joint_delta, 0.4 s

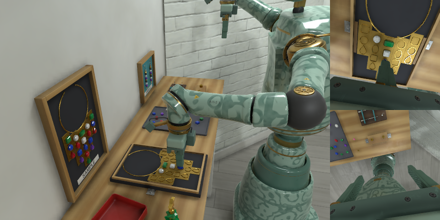R joints 126 31 -79 117 -101 126 -134, 333 -100 300, 0 0 -100, 0 -100 0, 110. L joints 77 82 -76 97 118 -102 45, 420 500 41, -1 0 -100, -3 -100 0, 0. Torso joints 322. Base. Camera 301 1080 558, 23 -84 -49, -97 -25 -4

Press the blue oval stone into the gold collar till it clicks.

R500496497494499500498500 L481492494486480532479501 B500500500
